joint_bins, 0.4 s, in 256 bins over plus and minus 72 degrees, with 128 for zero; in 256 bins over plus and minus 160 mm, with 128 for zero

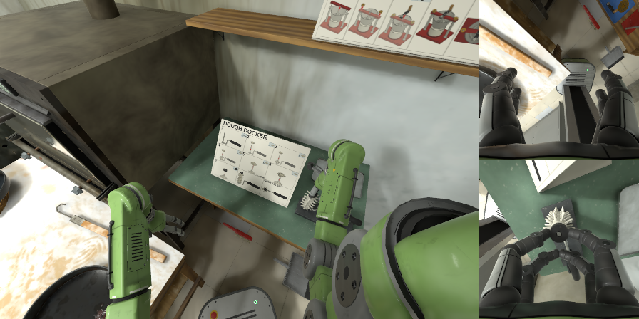R joints 35 -22 67 69 117 152 139, 389 -414 148, 0 0 -100, 53 -85 0, 23, tips 19 -19 146, 18 20 146, -18 6 141, -18 -6 141. L joints 1 -45 82 70 128 137 -142, 394 201 129, 0 0 -100, 0 -100 0, 126, tips 18 74 147, 18 -74 147, -18 -74 147, -18 74 147. Torso joints 830. Base. Camera 107 -19 812, 62 -15 -77, -24 -97 0

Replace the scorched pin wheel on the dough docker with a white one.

128 128 128 128 128 128 127 21 128 113 134 129 149 137 128 136 132 128 120 132 128 128 128 128 128 128 128 255 128 128 128 128 128 128 128 128 128 128 128 128 128 128 128 128
